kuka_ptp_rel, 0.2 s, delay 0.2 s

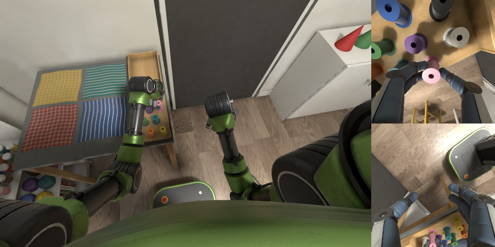R joints -11 -9 134 -25 -93 -148, 418 -202 133, 0 0 -100, -87 50 0, 60, tips 0 -39 145, 12 38 146, -12 38 146. L joints -17 16 93 13 -71 161, 594 38 67, 0 0 -100, 81 -59 0, 21, tips 0 19 144, 12 -18 147, -12 -21 146. Torso joints 603. Base. Camera 94 -12 808, 43 -8 -90, -18 -98 0

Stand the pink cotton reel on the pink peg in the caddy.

R: GRIP(60.6)
L: PTP_REL {A1 -0.01, A2 -0.19, A3 -0.63, A4 0.06, A5 0.79, A6 -0.19}
L: GRIP(6.6)
